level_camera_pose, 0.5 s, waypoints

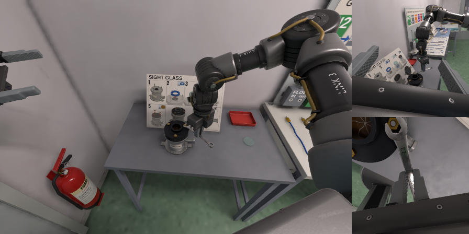R 100 494 423, 0 100 0, 77 0 64, 12. L -340 160 330, 94 -4 34, 33 34 -88, 110. Base. Camera 635, 0 68 73, 100 0 0
R525624356500600500577500564012 L415540333594496534533534412110 B500500500

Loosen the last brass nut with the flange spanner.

R524624357500600500577500564000
